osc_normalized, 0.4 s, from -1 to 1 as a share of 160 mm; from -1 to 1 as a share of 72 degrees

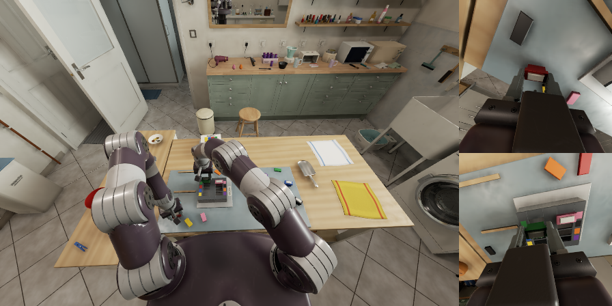R 478 118 115, 0 1 -100, 1 -100 -1, 44. L 299 265 47, 0 0 -100, 44 -90 0, 44. Base. Camera 21 0 858, 65 -2 -76, -3 -100 0

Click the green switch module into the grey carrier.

[-0.001, -0.005, -0.094, 0.000, 0.000, 0.000, 0.31, 0.000, 0.000, 0.000, 0.000, 0.000, 0.000, 0.30, 0.000, 0.000, 0.000]
